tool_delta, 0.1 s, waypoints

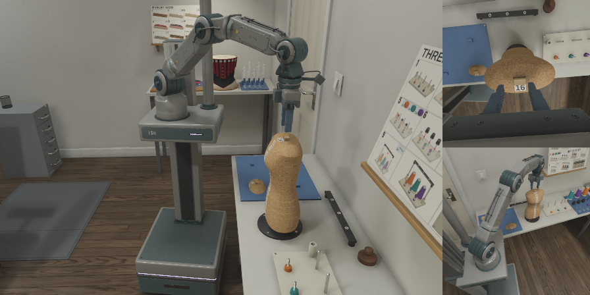R 197 366 947, 0 100 0, 1 0 -100, 44. Base. Camera 740, -1 42 91, 100 2 0

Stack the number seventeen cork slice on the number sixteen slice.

R481415495500499500500 B500500500
